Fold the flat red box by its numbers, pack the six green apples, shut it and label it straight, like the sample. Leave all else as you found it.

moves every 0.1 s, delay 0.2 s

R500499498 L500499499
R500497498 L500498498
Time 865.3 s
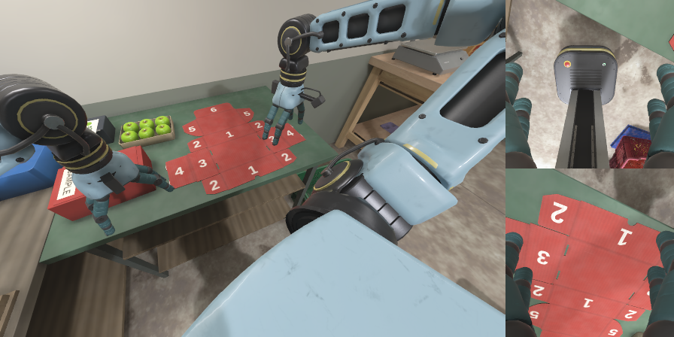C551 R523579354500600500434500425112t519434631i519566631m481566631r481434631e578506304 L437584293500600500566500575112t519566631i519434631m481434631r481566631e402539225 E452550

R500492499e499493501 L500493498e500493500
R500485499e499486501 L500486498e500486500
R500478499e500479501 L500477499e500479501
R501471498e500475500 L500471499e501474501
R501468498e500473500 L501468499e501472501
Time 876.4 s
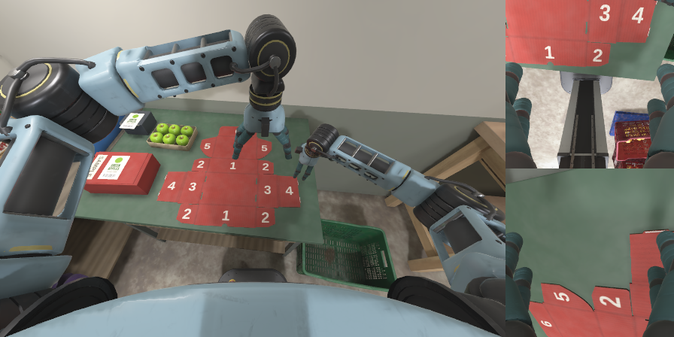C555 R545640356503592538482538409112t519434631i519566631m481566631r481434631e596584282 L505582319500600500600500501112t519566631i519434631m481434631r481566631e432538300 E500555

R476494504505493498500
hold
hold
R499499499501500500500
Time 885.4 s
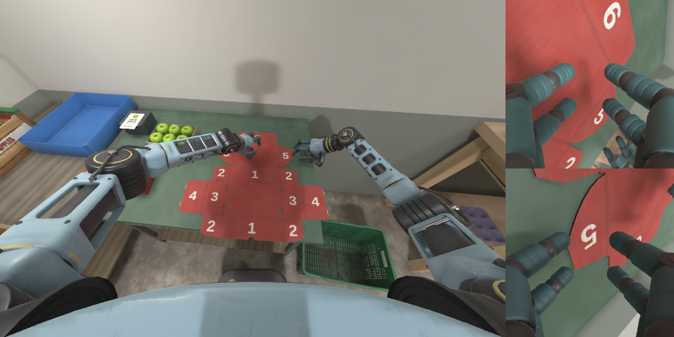C555 R550646371437571530432430521033t519476631i519525631m481525631r481476631e592592279 L500645379542572556544430557025t519520631i519479631m481479631r481521631e428576296 E500555

hold
R499499499
hold
hold
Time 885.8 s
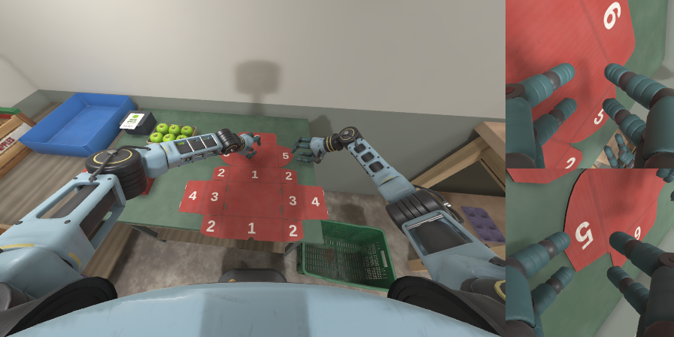C555 R550646372434569531438427528033t519476631i519525631m481525631r481476631e591592280 L500645380542572556544430557025t519520631i519479631m481479631r481521631e428576296 E500555

hold
hold
R498498498 L498500497500501500500
hold
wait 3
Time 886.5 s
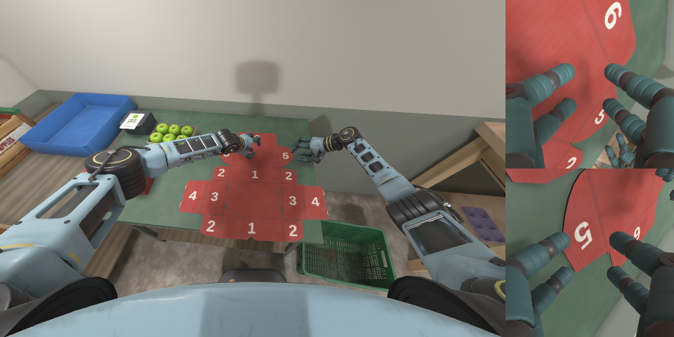C555 R549646372434569531437427528033t519476631i519525631m481525631r481476631e591592280 L500645379542572555544430556025t519520631i519479631m481479631r481521631e428576296 E500555

R498505499 L498509498
R495509499500501500500 L497518498
R494511499 L497521498
R495510499 L497517498500500500500
R496508499 L498512498
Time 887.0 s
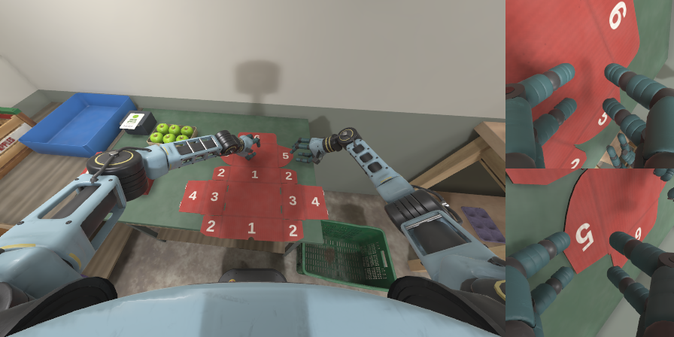C555 R548648372434569531438427529033t519476631i519525631m481525631r481476631e590592280 L499649379543572555544430556025t519520631i519479631m481479631r481521631e430579296 E500555

R496506498 L499509498
hold
hold
R500500499
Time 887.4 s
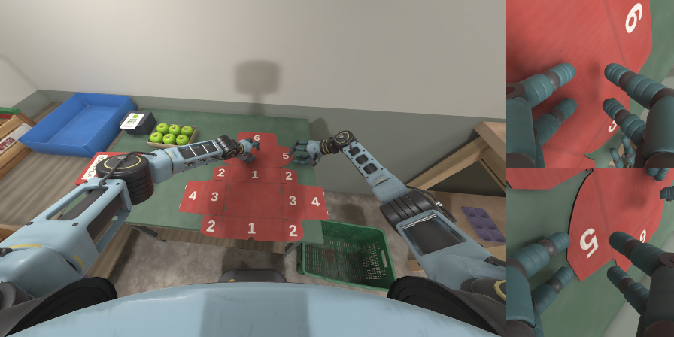C555 R547651372434569531438427529033t519476631i519525631m481525631r481476631e588593280 L499653379543572555544430557024t519520631i519480631m481480631r481521631e431580295 E500555

hold
Li500498501m500498501
hold
R499499499 L500501498
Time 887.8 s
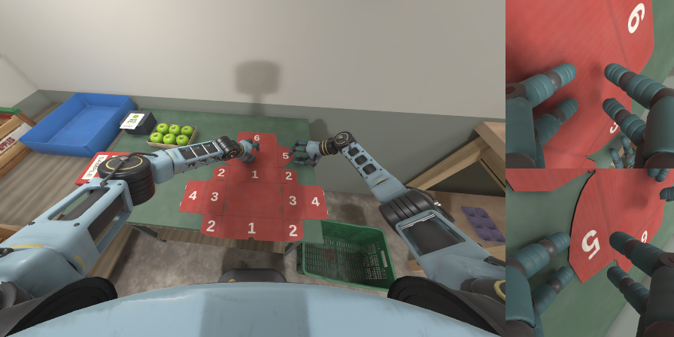C555 R547651372434569531438427529033t519476631i519525631m481525631r481476631e588593281 L499654379543572555544431557023t519520631i519481631m481481631r481521631e432581295 E500555

L500503498m500497501
L500505498i500497501
L500506499m500496501
L500507499
L500499499i500494502m500494502
Li500493502m500492502
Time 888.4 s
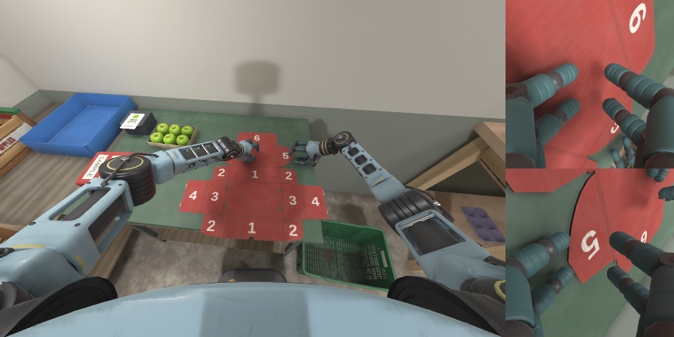C555 R547651372434569531438427529033t519476631i519525631m481525631r481476631e588593281 L499654380543572555544430557021t519520631i519483630m481483630r481521631e432581296 E500555

Li500492503m500491503
Li500492502m500492502
hold
Lm500493502
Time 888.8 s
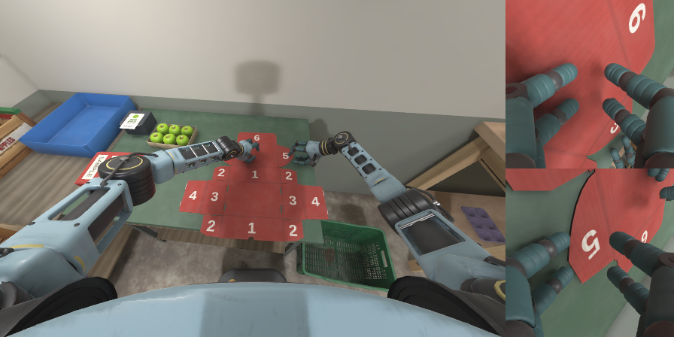C555 R547651372434569531438427529033t519476631i519525631m481525631r481476631e588593281 L499654379542572555544431557023t519520631i519481631m481481631r481521631e431581295 E500555

R499501499 L500503499i500493501
R498504500 L501507499
R497507501 L501509500m500493501
R497509502
R496509503 L502508500m500491502
